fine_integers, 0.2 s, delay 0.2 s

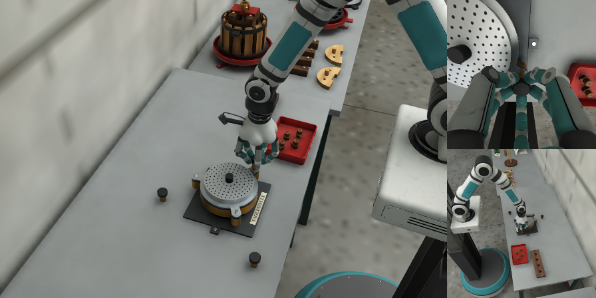R 485 4 112, 0 0 -100, -75 -66 0, 24, tips 0 -20 146, 19 -6 146, 11 16 145, -12 16 145, -19 -6 145. Base. Camera 230 870 1010, 27 -67 -69, -92 -39 2
48530,376,11158,28601,-12958,-51,2363,0,-1961,14561,1861,-591,14558,1146,1608,14528,-1182,1625,14543,-1906,-621,14504,0,0,0

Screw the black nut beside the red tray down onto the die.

48468,448,11239,24752,-19314,-51,2631,0,-2061,14561,1960,-591,14558,1237,1757,14565,-1313,1801,14577,-2006,-622,14504,-7,4,0
